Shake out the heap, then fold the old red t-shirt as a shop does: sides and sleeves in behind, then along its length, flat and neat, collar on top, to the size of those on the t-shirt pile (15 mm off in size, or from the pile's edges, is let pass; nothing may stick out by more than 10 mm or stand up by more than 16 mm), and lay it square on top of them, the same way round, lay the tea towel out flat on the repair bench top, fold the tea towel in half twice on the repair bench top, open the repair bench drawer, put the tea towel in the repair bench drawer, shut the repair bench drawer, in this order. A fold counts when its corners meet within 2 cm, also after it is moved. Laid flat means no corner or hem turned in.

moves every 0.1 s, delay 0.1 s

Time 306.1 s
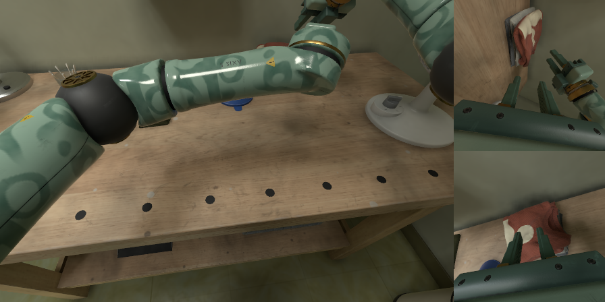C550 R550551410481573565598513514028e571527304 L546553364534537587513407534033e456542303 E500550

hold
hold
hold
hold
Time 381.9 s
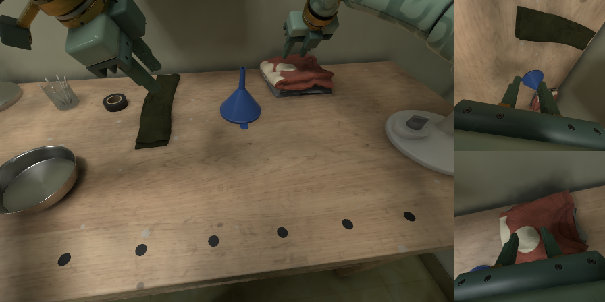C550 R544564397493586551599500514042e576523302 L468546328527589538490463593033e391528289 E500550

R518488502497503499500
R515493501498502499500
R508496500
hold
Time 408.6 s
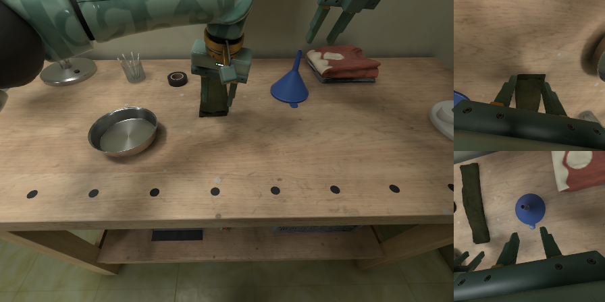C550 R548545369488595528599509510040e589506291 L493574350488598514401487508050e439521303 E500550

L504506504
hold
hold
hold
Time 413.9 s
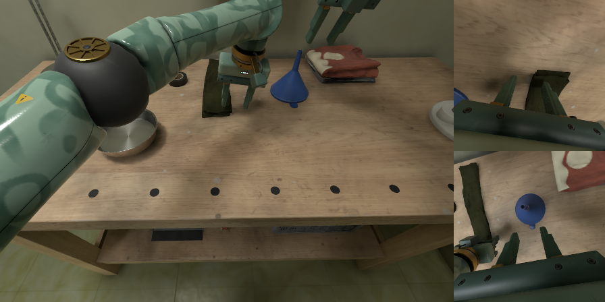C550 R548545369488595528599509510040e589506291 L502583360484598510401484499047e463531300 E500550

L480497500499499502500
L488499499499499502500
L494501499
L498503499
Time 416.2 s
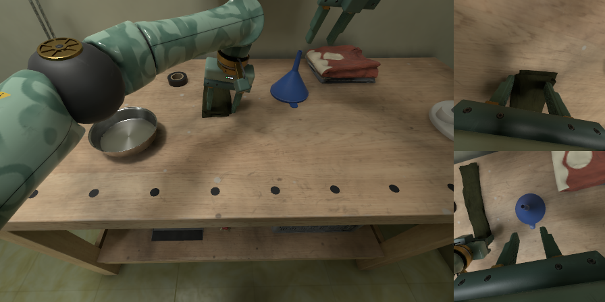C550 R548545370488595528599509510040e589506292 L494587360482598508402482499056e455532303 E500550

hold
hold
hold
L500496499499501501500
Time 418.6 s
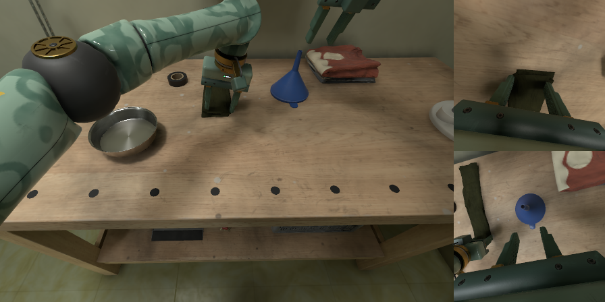C550 R548545370488595528599509510040e589506291 L493586360482598507402482500056e453532303 E500550

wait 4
L500500499
L499501499
L499501500
hold
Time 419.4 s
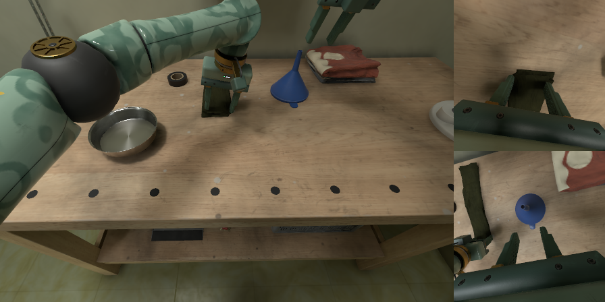C550 R548545369488595528599509510040e589506291 L493586360481598507402481500056e453532303 E500550

L500501499
L501501498
L503501498
L505501497
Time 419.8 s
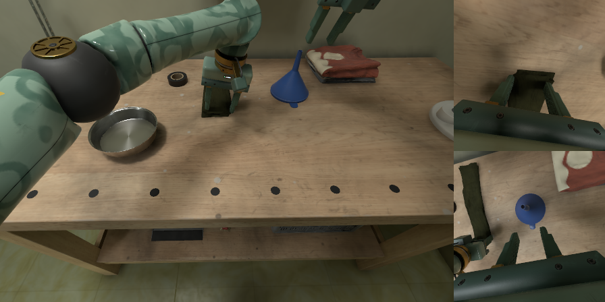C550 R548545369488595528599509510040e589506291 L493587360482598507402482500056e453532303 E500550

L507501495
L508501494
L510501493
L512502492
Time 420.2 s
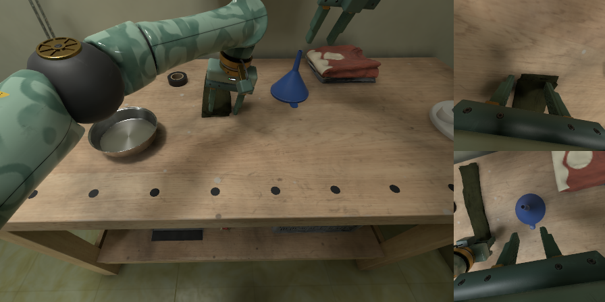C550 R548545369488595528599509510040e589506291 L496587358481598507402481500056e455532303 E500550

L514503490500500500500
L515503490
L514504490
L511504492
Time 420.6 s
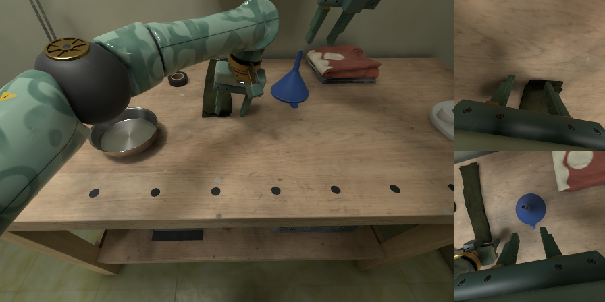C550 R548545370489595528599509510040e589506292 L501587356481598508402481499055e457532302 E500550

L507503494
hold
L504503496
hold
hold
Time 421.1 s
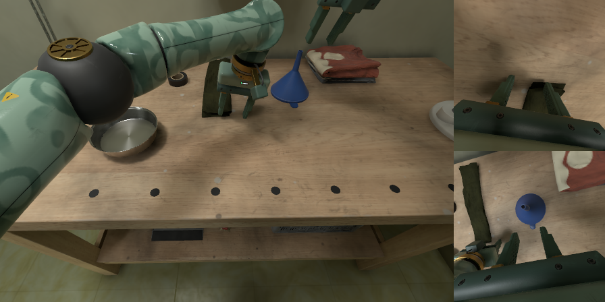C550 R548545369489595528599509510040e589506292 L502587355481598508402481499055e458532302 E500550

L503498498499501500497
L502493499499501499491
L498490503500500498500
L494491506500500495493
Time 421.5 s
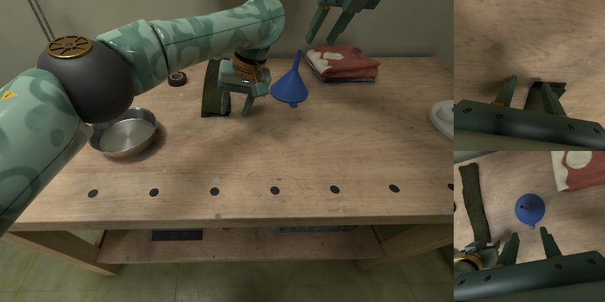C550 R548545369488595528599509510040e588506291 L502585354482598508402482500046e458531302 E500550

L489494511499500492500
L485497513499501490495
L486500510499501490500
L490502505499500492500
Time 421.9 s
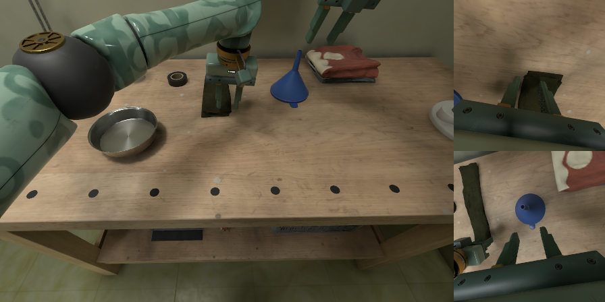C550 R548545369488595528599509510040e589506291 L498583359494600507400494500034e452531303 E500550

L495504502500500495500
L497506500
L499505499
hold
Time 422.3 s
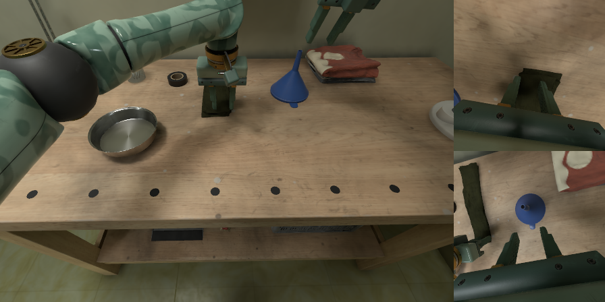C550 R548545369488595528599509510040e589506291 L496585360500600506400500501034e445533304 E500550

hold
hold
L499500500
L498501501500499500500
L498503501
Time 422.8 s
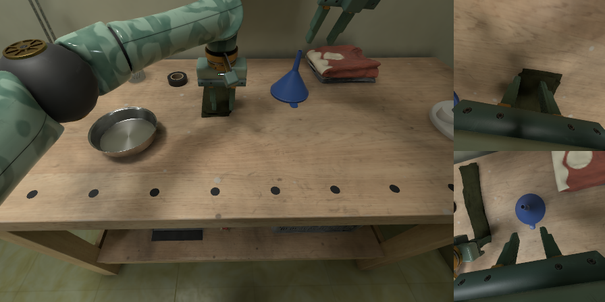C550 R548545369488595528599509510040e589506291 L495586360500600506400500501034e445533304 E500550

L498503501501499501500
L498502500
hold
hold
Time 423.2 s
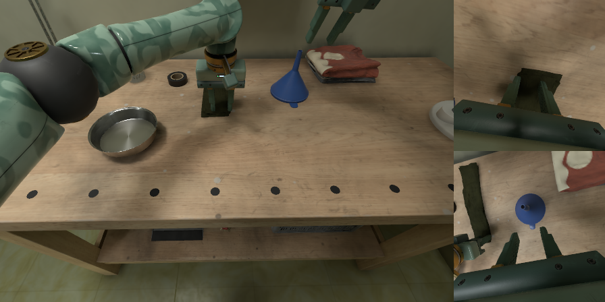C550 R548545369488595528599509510040e589506291 L495587361499600507400499499034e445534304 E500550

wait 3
L499500500500500500493
L498500500500500500490
L498499499
L497499499500500499494
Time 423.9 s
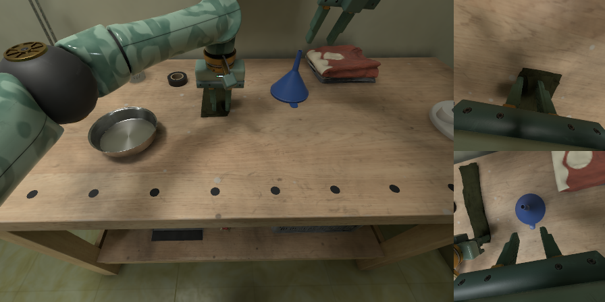C550 R548545369488595528599509510040e589506291 L494587361499600507400499499024e444534305 E500550

L497500499
L497500500500500500496
L497500500
L497500499
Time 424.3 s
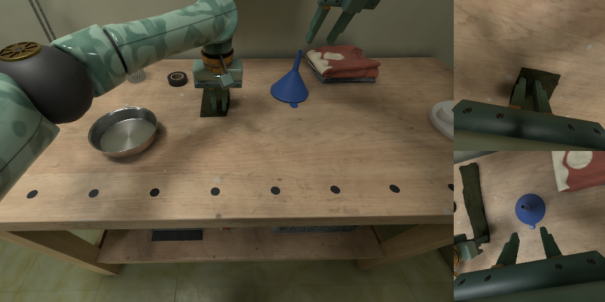C550 R548545369488595528599509510040e589506291 L493587361500600507400500499014e443534305 E500550

hold
hold
hold
L500500500500500500493
L499500500500500500493
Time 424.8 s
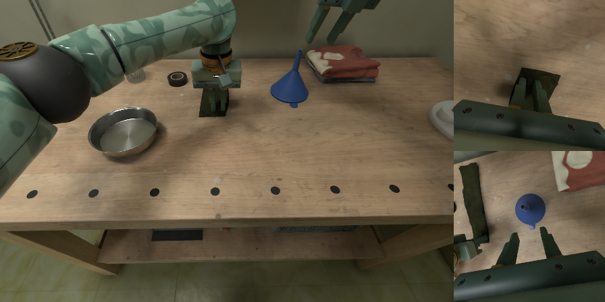C550 R548545369488595528599509510040e589506291 L492587361500600507400500499014e442534305 E500550

L498499499500500500494
hold
L499500499
L499500500501500500495
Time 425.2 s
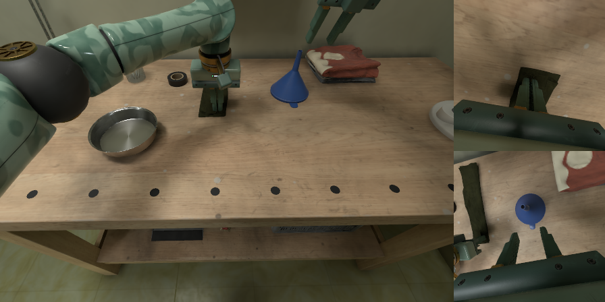C550 R548545369488595528599509510040e589506291 L492587361500600507400500499004e442534305 E500550

hold
L499500499500500500500
hold
hold
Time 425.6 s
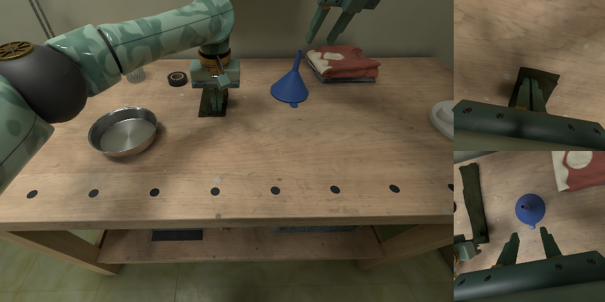C550 R548545369488595528599509510040e589506291 L492587361500600507400500499002e441534305 E500550

L500500500
hold
L500497499
L501495497
L502492496
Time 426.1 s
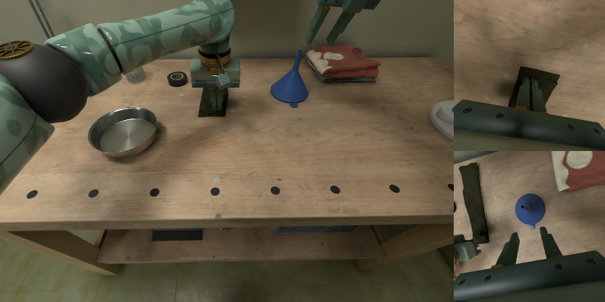C550 R548545369488595528599509510040e589506291 L492586361500600507400500499002e441534305 E500550

L503490494500501500500
L504490493
L504491492
L506492492
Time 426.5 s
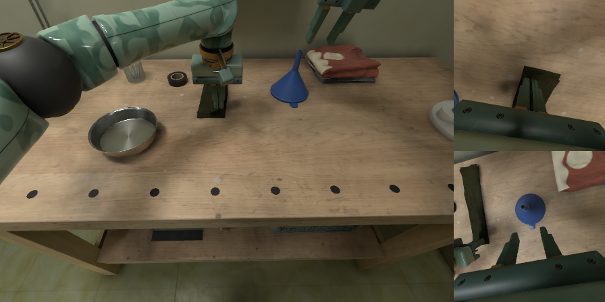C550 R548545369488595528599509510040e589506291 L493583358500600507400500500002e440532305 E500550

L507493491
L506495492
L504497494
hold
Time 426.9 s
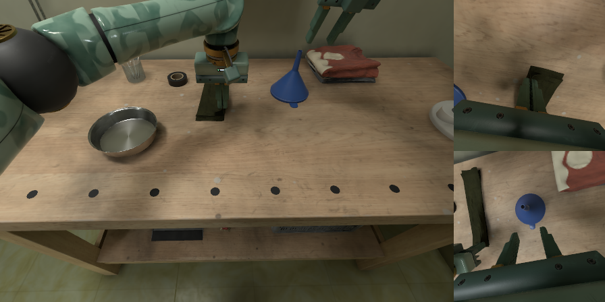C550 R548545369488595528599509510040e589506291 L496580355500600507400500500002e440530304 E500550

hold
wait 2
R498500499 L500500492
R495501498499500500500 L500501484
R492502497498501499500 L500501476
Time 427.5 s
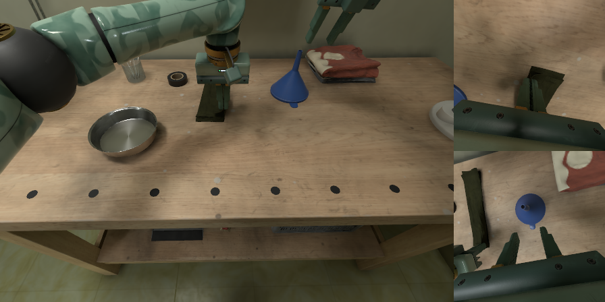C550 R548545369488595528599509510040e588506291 L496581354500600507400500500002e439529304 E500550

R490503496498501499500 L499502470
R487504496498501499500 L499503468499499500500
R486505497498501499500 L500502468
R486507497498501499500 L500502469
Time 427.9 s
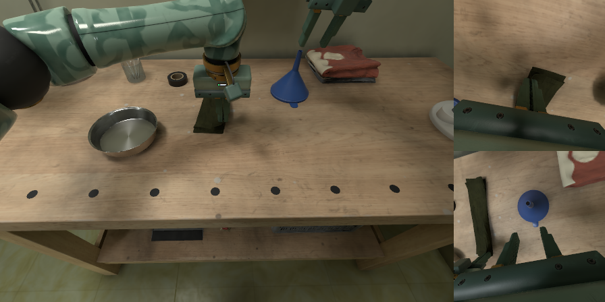C550 R543547368490596525599508508040e585506293 L496582342500600508400500500002e431528304 E500550

R485507497498501500500 L499502469
R484507498498501500500 L499501470
R483508498498501499500 L499500472
R483509498498501499500 L499500473499501500500
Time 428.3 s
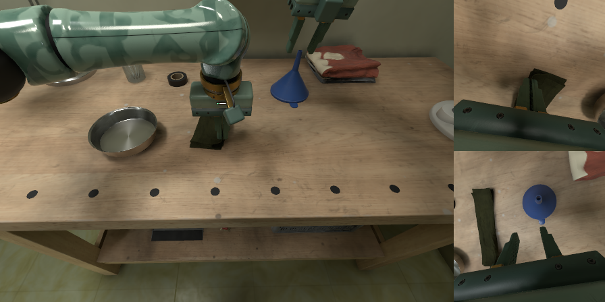C550 R538549367491597522599508507040e581507295 L496583330500600507400500499002e426526303 E500550

R482510498498501499500 L500500473499503500500
R480511498498501499500 L500499473500503500500
R479511499498501500500 L499499474500503500500
R477513499498501500500 L499500475500503501500
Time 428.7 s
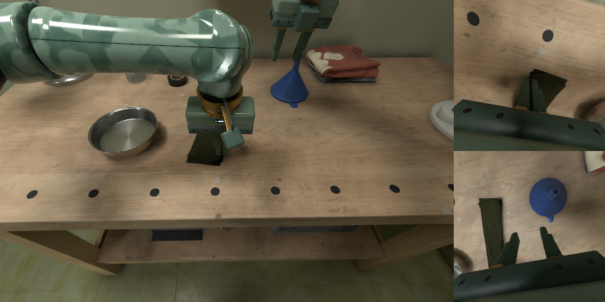C550 R529555367493598519600506505040e574508297 L495583317500600507400500502002e424523302 E500550

R476515498498501499500 L499500475499503501500
R476515498498501499500 L499500476499503500500
R474516499498501499500 L499499476500503500500
R473518499498501499500 L500499477500503500500
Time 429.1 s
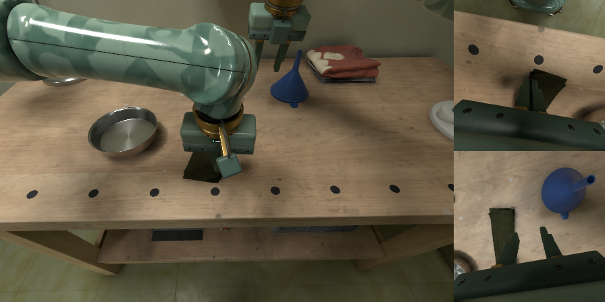C550 R518561366494599515600505503040e566512300 L495583307500600507400500507002e423521302 E500550

R472519499498501500500 L500500478500503500500
R471519499498501500500 L499500478499503500500
R471519499 L499499479499503500500
R476516499499500499500 L499499483500503500500
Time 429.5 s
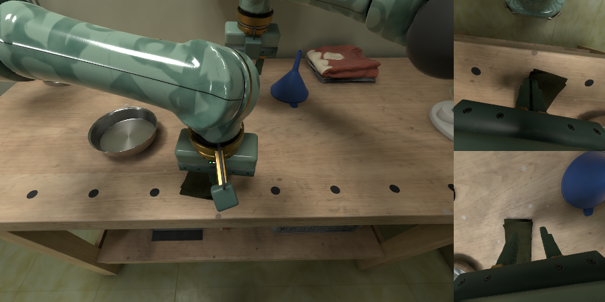C550 R506570366495599511600505501040e553518302 L495583297500600507401499511002e423519301 E500550

R483512499 L500500489
R491506499 L500500494
Le500504501
hold
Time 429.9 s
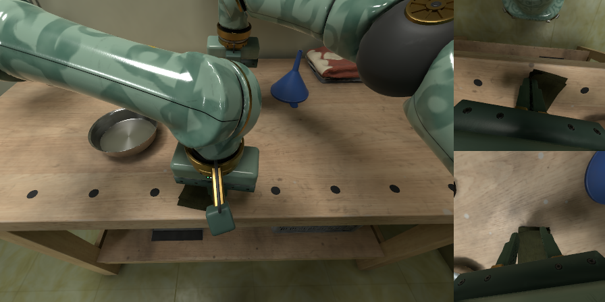C550 R499575366496599510600504501040e544522302 L494583292500600507401499514002e424517301 E500550

hold
hold
hold
R502502494499505499497
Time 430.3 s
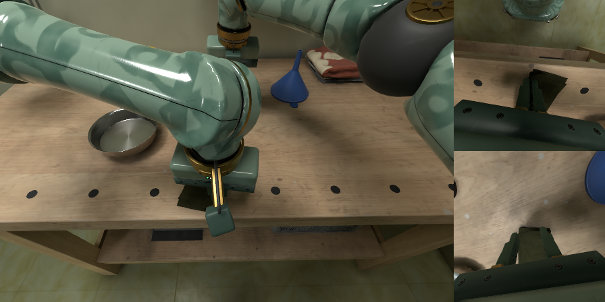C550 R498575366496599510600504501040e544522302 L494583292500600507401499514002e423518301 E500550

R505505489498509499496
R506506488498509499500
R506506489498509498500
R505508491499509498500
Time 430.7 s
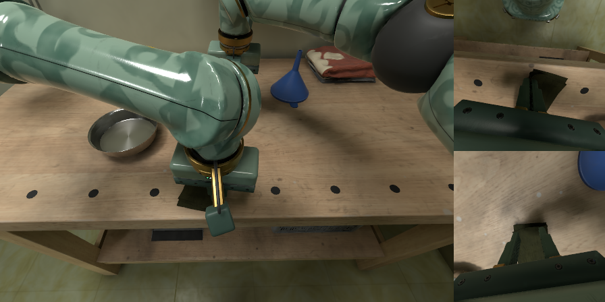C550 R500577362499600508599502489036e548521303 L494583292500600507401499514002e423518301 E500550

R503509492499507499500
R503510494499504499500
R502510495499502500497
R500507497
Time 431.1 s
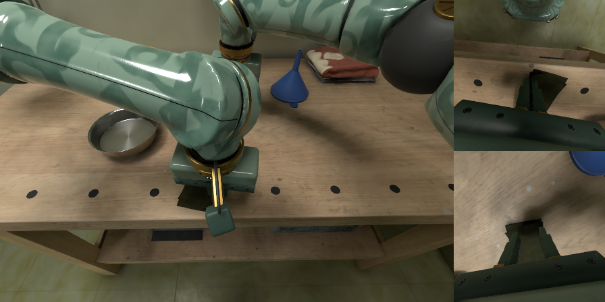C550 R502582359501600507598500480034e551522303 L494583292500600507401499514002e423518301 E500550

hold
hold
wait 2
R501501499
R501502500
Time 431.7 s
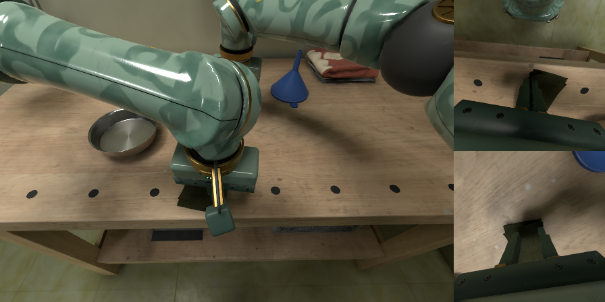C550 R502583359501600506598500480033e552523303 L494583292500600507401499514002e423518301 E500550

R501503500
R500503500501499499500
R500503500
R500503500
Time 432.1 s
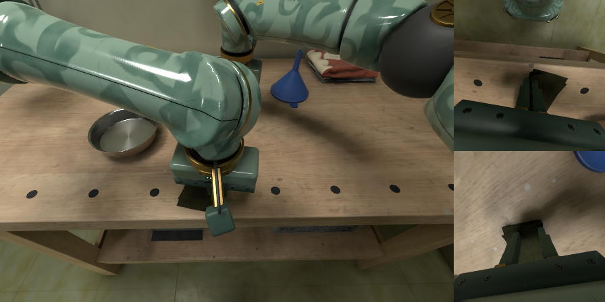C550 R502584359501600507598500481033e552523303 L494583292500600507401499514002e423518301 E500550

R501503500
R501503500
R501503500
R501503499
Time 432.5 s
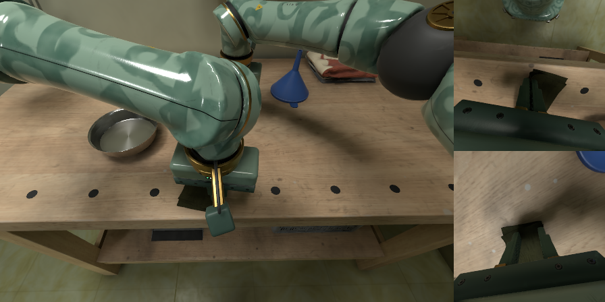C550 R502586359502600507598500481033e552524304 L494583292500600507401499514002e423518301 E500550

R500499499
hold
hold
hold
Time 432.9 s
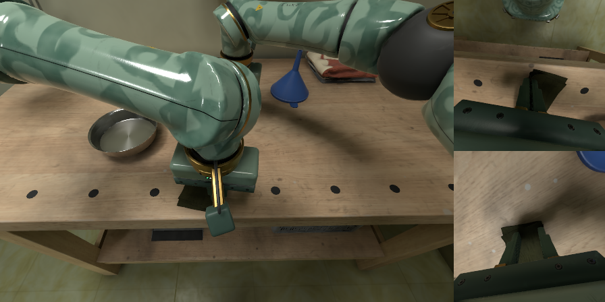C550 R502586359502600507598500481033e552524304 L494583292500600507401499514002e423518301 E500550

hold
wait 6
R499500500500500500496
R498500500500500500490
hold
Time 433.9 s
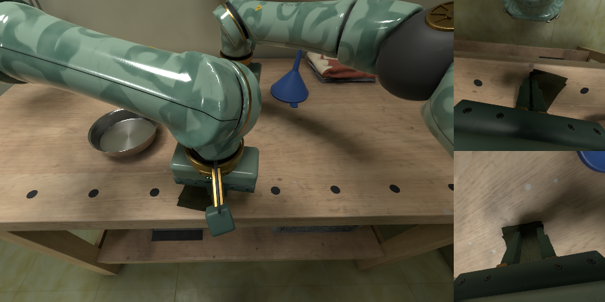C550 R502586359502600507598500481023e552524304 L494583292500600507401499514002e423518301 E500550

R498500500500500500496
R497500500
R497500500500500500495
R498500500
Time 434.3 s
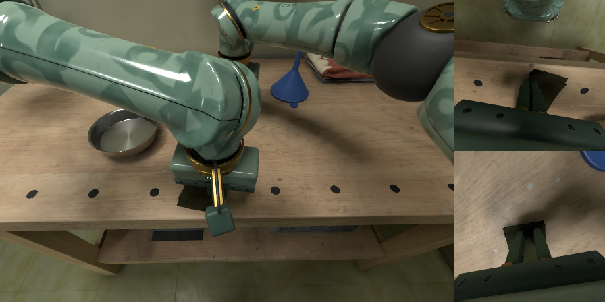C550 R501586359502600507598500481015e551525304 L494583292500600507401499514002e423518301 E500550

R499500500
R499500500
hold
hold
